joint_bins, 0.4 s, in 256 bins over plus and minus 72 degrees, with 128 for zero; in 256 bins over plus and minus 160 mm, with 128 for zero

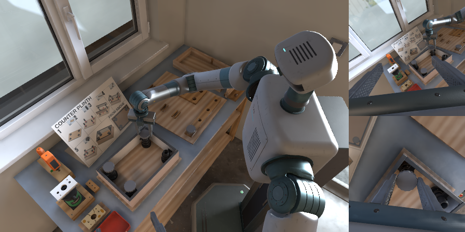R joints 39 35 -43 105 -128 108 144, 565 -249 128, 0 0 -100, -99 15 0, 54. L joints 26 58 17 122 -69 81 -31, 506 322 546, 44 -80 -41, -90 -38 -21, 128. Torso joints 836. Base. Camera 383 482 1205, 2 -62 -78, -100 -4 0

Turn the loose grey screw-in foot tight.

128 128 128 128 128 128 128 144 128 128 128 128 128 128 128 255 128 128 128 128
